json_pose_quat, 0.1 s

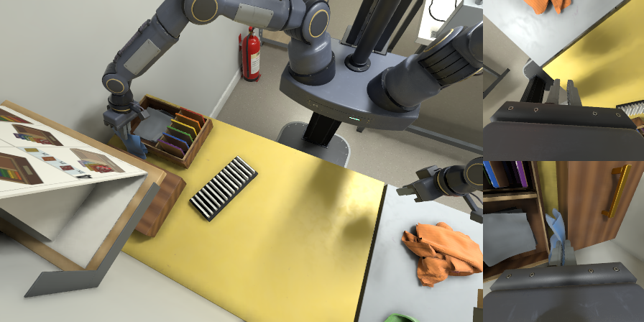R 552 -641 134, 37 -17 -91, 93 6 37, 4. L 370 248 152, -9 -19 -98, 75 -66 7, 14. Base. Camera 740 -70 801, -36 -21 -91, -43 90 -4
{"right": {"position": [0.552, -0.641, 0.134], "rotation": [0.198, 0.681, 0.701, 0.069], "gripper": 0.004}, "left": {"position": [0.370, 0.248, 0.152], "rotation": [0.071, 0.908, 0.406, -0.079], "gripper": 0.014}, "base": [0.000, 0.000, 0.000]}

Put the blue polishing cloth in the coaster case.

{"right": {"position": [0.537, -0.641, 0.128], "rotation": [0.199, 0.688, 0.693, 0.077], "gripper": 0.006}, "left": {"position": [0.370, 0.249, 0.152], "rotation": [0.072, 0.907, 0.406, -0.079]}}
